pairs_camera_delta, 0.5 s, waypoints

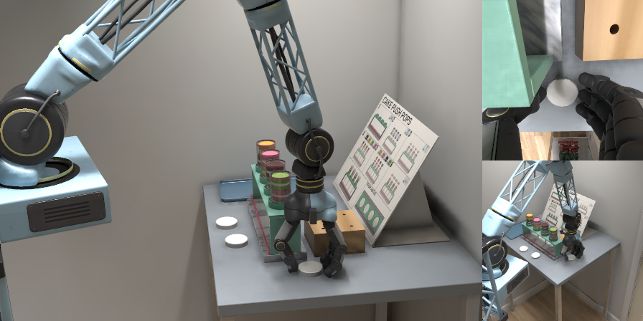R 154 226 1575, 4 94 33, 100 -5 0, 53, tips 0 -40 176, 30 34 178, 0 37 178, -30 36 178. Base. Camera 761, -4 -94 -33

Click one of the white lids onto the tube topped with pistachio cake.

position x=+0 y=-6 z=-2 rotation rx=+0.0 ry=+0.0 rz=+0.1 grip=-17 thumb thumb_x=+0 thumb_y=+12 thumb_z=-2 index index_x=+0 index_y=-5 index_z=-1 middle middle_x=+0 middle_y=-6 middle_z=-1 ring ring_x=+0 ring_y=-5 ring_z=-1 | base forward=+0 left=+0 turn_left=+0.0
